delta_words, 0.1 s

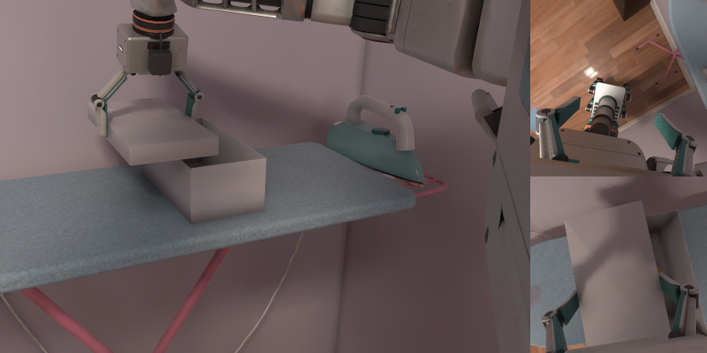R -193 275 944, -13 96 23, 88 0 48, 141. L -72 10 331, 0 100 0, 29 0 96, 144. Camera 1281, 1 35 94, 100 -4 0

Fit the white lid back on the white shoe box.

R right 22 down 3 away 12 tipaway 0 close 5 L right 0
